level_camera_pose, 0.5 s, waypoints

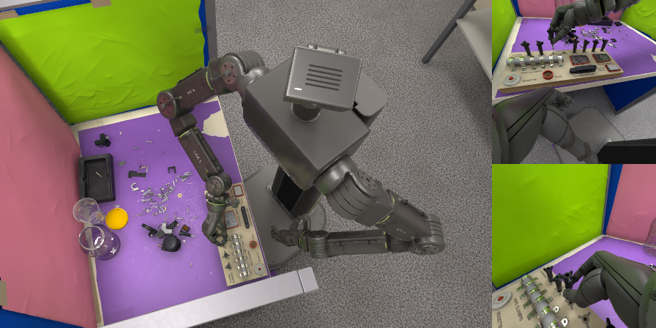R -29 1312 230, 44 73 -53, -74 -4 -67, 2, tips 13 28 104, 13 47 106, 6 37 55, -8 35 50, -18 34 45. L 191 1344 303, 8 73 68, 88 -38 30, 81, tips 13 10 103, 18 -89 104, 3 -90 105, -11 -90 102, -24 -88 86. Base. Camera 1385, 4 93 36, 100 -4 0
R493828308544573447426496433002t500500500i500500500m500500500r500500500l500500500 L548836326508573568588462530081t500500500i500500500m500500500r500500500l500500500 B500500500

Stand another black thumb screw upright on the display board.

R493830308544570445424497435000t501507498i501493498
